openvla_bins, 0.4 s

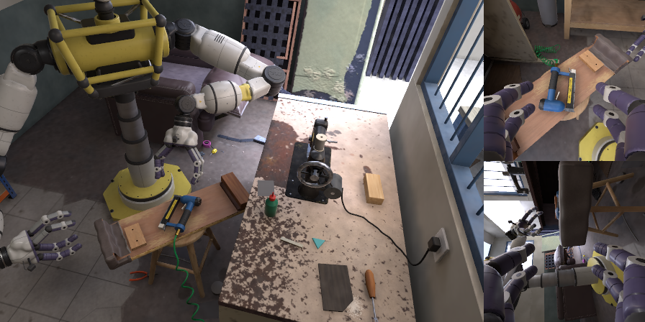R -761 314 1463, 78 -30 55, -14 77 62, 135, tips 29 -80 235, 29 81 234, -29 80 234, -29 -81 235. L -302 71 1541, -12 98 12, -99 -14 10, 144, tips 30 85 235, 29 -85 235, -29 -85 235, -29 85 235. Camera 1797, 3 -72 -69

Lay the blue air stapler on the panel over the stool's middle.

128 128 128 128 128 128 171 128 128 128 128 128 128 128 128 128 128 128 128 128 126 128 128 128 128 182 128 128 128 128 128 128 128 128 128 128 128 128
